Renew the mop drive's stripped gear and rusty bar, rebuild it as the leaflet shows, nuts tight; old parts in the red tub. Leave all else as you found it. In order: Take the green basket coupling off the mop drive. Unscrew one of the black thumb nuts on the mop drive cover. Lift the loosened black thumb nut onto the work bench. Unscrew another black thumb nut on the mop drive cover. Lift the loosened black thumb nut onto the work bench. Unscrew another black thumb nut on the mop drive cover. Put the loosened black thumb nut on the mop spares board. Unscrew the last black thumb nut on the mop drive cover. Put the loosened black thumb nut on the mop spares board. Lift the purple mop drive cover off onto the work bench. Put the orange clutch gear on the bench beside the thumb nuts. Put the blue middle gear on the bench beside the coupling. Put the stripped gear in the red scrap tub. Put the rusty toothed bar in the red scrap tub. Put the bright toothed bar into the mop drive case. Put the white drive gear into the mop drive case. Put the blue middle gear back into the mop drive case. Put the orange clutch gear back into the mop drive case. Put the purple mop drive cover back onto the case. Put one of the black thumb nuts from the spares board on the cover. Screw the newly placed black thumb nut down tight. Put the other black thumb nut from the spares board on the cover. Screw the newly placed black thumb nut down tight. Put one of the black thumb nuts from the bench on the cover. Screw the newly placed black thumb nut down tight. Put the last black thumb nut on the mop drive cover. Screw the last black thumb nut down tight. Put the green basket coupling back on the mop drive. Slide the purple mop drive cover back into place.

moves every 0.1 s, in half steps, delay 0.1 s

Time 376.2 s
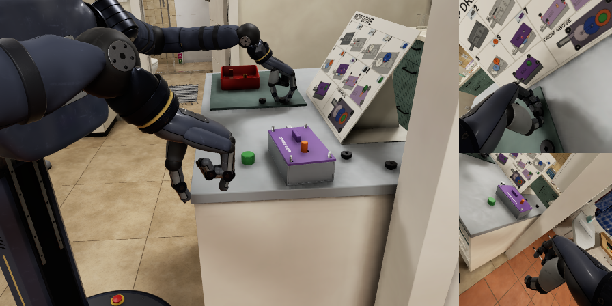C526 R486568358500600500590500543027t515517624i515575625m506543574r490541566l479539559e412518286 L536593530500600500401500488016t515469624i525438626m506439625r490460560l479460554e434550548

Li498509497r500499497l500499498e501546484
Lt502485496l500499498e502546482
Ll500499498e504546480
Lt502484495r499499499
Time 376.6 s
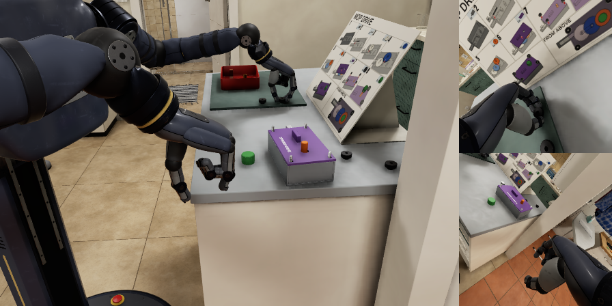C526 R486568358500600500590500543027t515517624i515575625m506543574r490541566l479539559e412518286 L536593530500600500401500488015t515469624i524438626m506440625r490459557l478459552e434558545

hold
Li498509497
Lt502483495m500506498r500499499
Li498510497
Lr500499499
